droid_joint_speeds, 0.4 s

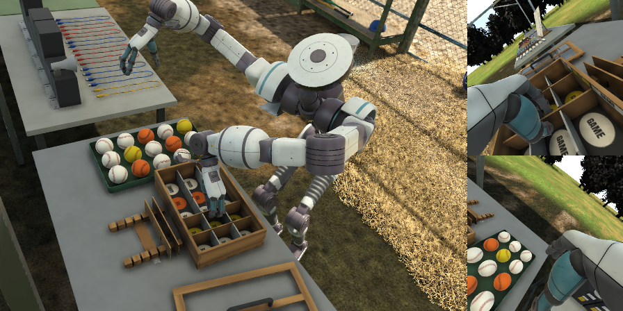R joints 95 104 -25 111 -84 84 -157, 533 -594 342, 1 0 -100, 99 -15 1, 119, tips 21 -14 152, 30 130 154, 6 130 155. L joints 150 11 -114 102 90 -106 152, 702 -10 66, 2 10 -100, -36 -93 -10, 14, tips 22 -40 153, 34 -75 155, 9 -75 154. Torso joints 258. Base. Camera 1471 595 1170, -62 -44 -65, -65 75 11

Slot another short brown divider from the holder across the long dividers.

[0.00, 0.00, 0.00, 0.00, 0.00, 0.00, 0.00, 0.00, 0.000, 0.000, 0.000, 0.000, 0.000, 0.000, 0.000, 0.000, 0.000, 0.15, 0.00, 0.09, -0.10, 0.09, -0.09, -0.20, 0.90, 0.000, 0.000, 0.000, 0.000, 0.000, 0.000, 0.000, 0.000, 0.000, 0.001, 0.000, 0.000, 0.000]
